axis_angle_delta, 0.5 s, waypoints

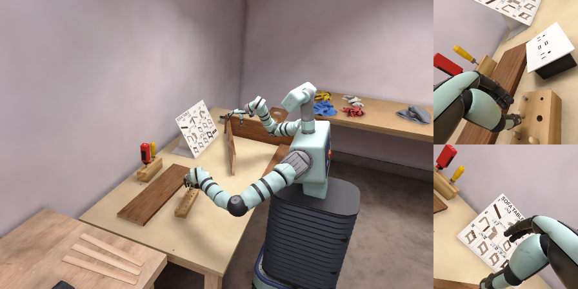R 542 -218 1015, 26 0 -97, 97 0 26, 72, tips 12 -3 104, 18 82 105, 3 82 105. L 616 242 793, 13 -9 -99, -79 59 -16, 18, tips 13 -24 105, 18 -54 105, 4 -55 105. Base. Camera -24 1430 1787, 33 -81 -47, -92 -40 4

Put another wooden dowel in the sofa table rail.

right position: 0.0 0.0 0.0; thumb: 0.0 0.0 0.0; index: 0.0 0.0 0.0; middle: 0.0 0.0 0.0
left position: 0.0 -0.1 -2.5; gripper: 1.8; thumb: 0.0 0.0 0.0; index: 0.0 0.0 0.0; middle: 0.0 0.0 0.0
base: 0.0 0.0 0.0
